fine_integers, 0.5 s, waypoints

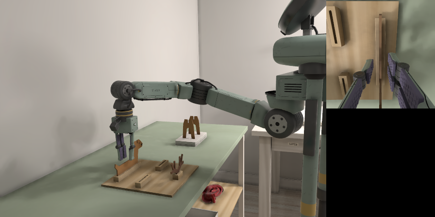R 699 340 82, 0 0 -100, 98 22 0, 27. Base. Camera -103 1152 452, 60 -78 -17, -80 -60 -4
69851,33996,8232,19583,24534,41,2712,0,0,0

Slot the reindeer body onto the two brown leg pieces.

69880,33960,5050,19583,24534,41,1801,-2,8,0
